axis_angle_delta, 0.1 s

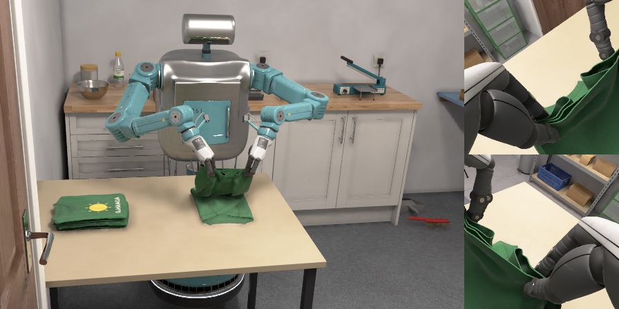R 567 -54 150, -17 31 -93, 96 24 -10, 0, tips 14 35 126, 17 51 125, 4 48 126. L 566 69 145, -18 -31 -93, -96 25 10, 0, tips 13 -36 126, 17 -51 126, 4 -52 126. Base. Camera 2238 -380 856, -91 22 -35, 21 98 5

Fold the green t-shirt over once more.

right position: 1.0 0.0 -1.2; rotation: -0.14 0.90 -0.41 1.2; thumb: 0.3 2.4 -0.9; index: 0.3 -1.5 -0.6; middle: 0.1 -0.8 -0.4
left position: 0.8 0.0 -1.2; rotation: 0.20 0.97 0.16 0.9; gripper: 0.0; thumb: 0.4 -2.6 -1.0; index: 0.3 1.6 -0.7; middle: 0.1 0.7 -0.4
base: 0.0 0.0 0.0
